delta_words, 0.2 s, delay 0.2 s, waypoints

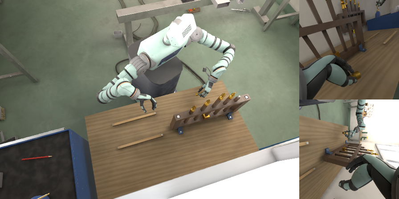R 9 972 384, 26 70 -66, 93 0 37, 34, tips 13 16 105, 18 62 105, 4 62 105. L 364 1153 581, -49 87 -4, 5 7 100, 11, tips 12 -27 105, 18 -49 103, 2 -53 103. Base. Camera 1224, 1 91 42, 100 -1 0

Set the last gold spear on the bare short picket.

R right 0 open 1t499499500i500501500m500500500 L right 20 up 40 near 10 tipnear 9 cw 8 tipright 12 close 10t497487496i499505498m501507497 B499500500
